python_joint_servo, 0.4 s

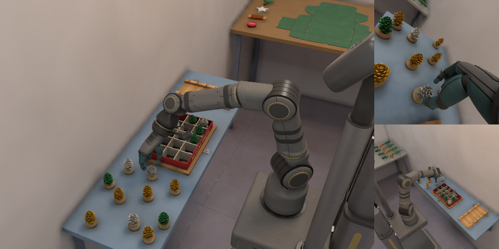R joints -37 8 -32 107 44 50 -75, 469 140 64, 0 0 -100, 55 83 0, 23, tips 13 15 105, 13 64 106, 5 36 63. Torso joints 421. Base. Camera 13 876 966, 31 -69 -65, -91 -41 0
arm.servo_j([-0.649, 0.145, -0.566, 1.864, 0.772, 0.866, -1.310])
arm.gripper.move(0.023)
arm.move_thumb(0.013, 0.015, 0.105)
arm.move_index(0.013, 0.064, 0.106)
arm.move_middle(0.005, 0.036, 0.063)
torso.move(0.421)
base.move(0.000, 0.000, 0.000)

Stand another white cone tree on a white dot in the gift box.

arm.servo_j([-0.574, 0.241, -0.539, 1.816, 0.869, 0.990, -1.567])
arm.gripper.move(0.020)
arm.move_thumb(0.013, 0.019, 0.105)
arm.move_index(0.013, 0.061, 0.106)
